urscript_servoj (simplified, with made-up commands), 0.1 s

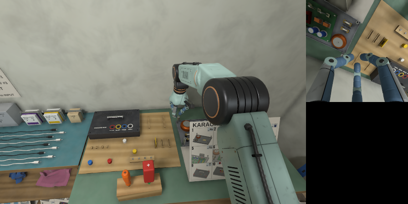R joints -7 46 64 -1 65 -85, 623 70 187, -1 -1 -100, -4 100 -1, 19, tips 0 -17 147, 15 9 147, -15 9 147. Torso joints 301. Base. Camera 55 209 762, 75 -1 -66, -2 -100 0
servoj([-0.1152, 0.7946, 1.1174, -0.0249, 1.1323, -1.4825])
rq_move(221)
set_thumb([0.000, -0.017, 0.147])
set_index([0.015, 0.009, 0.147])
set_middle([-0.015, 0.009, 0.147])
set_torso([0.301])
set_base([0.000, 0.000, 0.0000])

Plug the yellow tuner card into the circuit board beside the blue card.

servoj([-0.2088, 0.7434, 1.2325, -0.0294, 1.0730, -1.3863])
set_middle([-0.014, 0.009, 0.146])
